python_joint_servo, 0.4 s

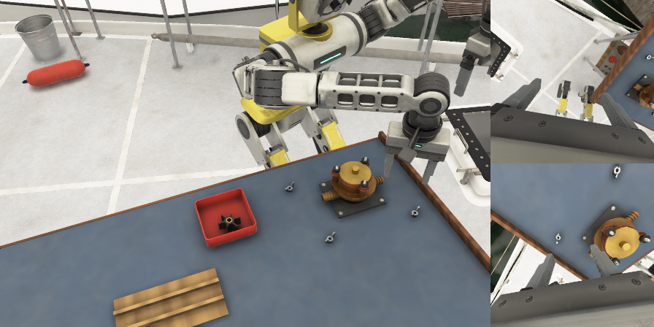R joints 123 22 -113 67 -58 95 -89, 521 -149 964, 0 0 -100, -79 -61 0, 67. L joints 138 22 -117 74 -47 98 -136, 459 132 1041, 0 0 -100, 0 -100 0, 110. Torso joints 236. Base. Camera 857 -721 1642, -61 34 -72, 55 83 -8
right.servo_j([2.155, 0.387, -1.974, 1.163, -1.015, 1.652, -1.545])
right.gripper.move(0.067)
left.servo_j([2.414, 0.384, -2.043, 1.286, -0.816, 1.714, -2.374])
left.gripper.move(0.110)
torso.move(0.236)
base.move(0.000, 0.000, 0.000)

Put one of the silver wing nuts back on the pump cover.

right.servo_j([2.039, 0.282, -2.075, 1.055, -1.006, 1.508, -1.145])
right.gripper.move(0.056)
left.servo_j([2.413, 0.386, -2.043, 1.287, -0.816, 1.714, -2.374])
